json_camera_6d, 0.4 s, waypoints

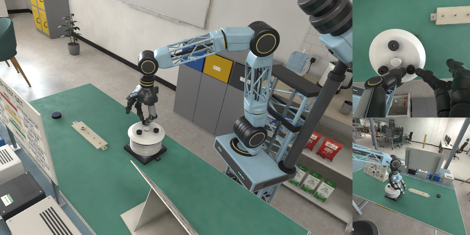R -148 4 1131, -12 81 57, -67 -49 55, 20, tips 0 -24 176, 30 95 176, 0 20 179, -30 108 170. Base. Camera 826, 12 -81 -57
{"arm": {"position": [-0.148, 0.004, 1.131], "rotation": [-0.730, 0.316, -0.606, -0.672, -0.491, 0.554], "gripper": 0.020, "thumb": [0.000, -0.024, 0.176], "index": [0.030, 0.095, 0.176], "middle": [0.000, 0.020, 0.179], "ring": [-0.030, 0.108, 0.170]}, "base": [0.000, 0.000, 0.000]}

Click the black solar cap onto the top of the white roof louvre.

{"arm": {"position": [-0.199, -0.032, 1.129], "rotation": [-0.729, 0.179, -0.660, -0.617, -0.588, 0.523], "gripper": 0.042, "thumb": [0.000, -0.036, 0.176], "index": [0.030, 0.114, 0.165], "middle": [0.000, 0.032, 0.178], "ring": [-0.030, 0.116, 0.164]}, "base": [0.000, 0.000, 0.000]}
